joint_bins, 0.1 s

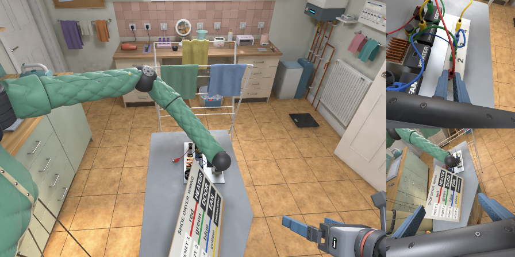R joints 64 37 -40 79 -71 98 -38, 889 -226 1359, -17 75 -64, 95 -4 -31, 110. L joints 83 33 -120 80 -121 84 140, 865 355 927, 11 62 -77, 99 -17 0, 12. Torso joints 910. Base. Camera 582 -429 1837, 15 76 -63, 98 -19 1

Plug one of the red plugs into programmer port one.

128 128 128 128 128 128 128 255 128 127 127 127 129 127 128 0 128 128 128 128
